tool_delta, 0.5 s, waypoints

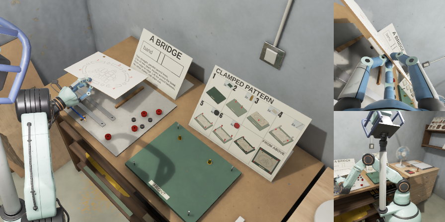R -336 1015 985, 67 -4 74, 62 -51 -60, 0, tips 0 -7 145, 9 5 147, -5 2 145. Base. Camera 1147, 1 78 63, 100 -1 0

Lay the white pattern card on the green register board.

R500499500500500500530t500524483i469482473m528485474 B471561530
